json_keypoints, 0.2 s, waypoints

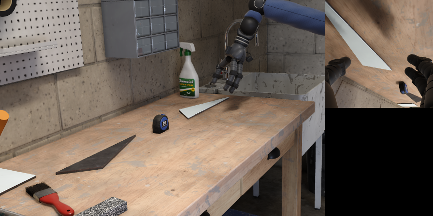R 805 -617 119, 37 30 -88, -72 69 -7, 117, tips 0 -71 177, 15 69 178, -15 69 178. Camera 148 1178 494, 45 -86 -24, -89 -45 -6
{"arm": {"points": [761.1, -652.5, 224.5, 855.0, -664.1, 123.6, 755.9, -569.4, 114.1], "thumb": [0.0, -70.8, 176.6], "index": [15.2, 69.2, 178.1], "middle": [-15.2, 69.2, 178.1]}}

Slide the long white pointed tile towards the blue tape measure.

{"arm": {"points": [775.1, -649.5, 223.5, 866.9, -660.6, 120.7, 763.4, -570.6, 110.5], "thumb": [0.0, -70.9, 176.5], "index": [15.2, 69.0, 177.6], "middle": [-15.2, 69.0, 177.6]}}
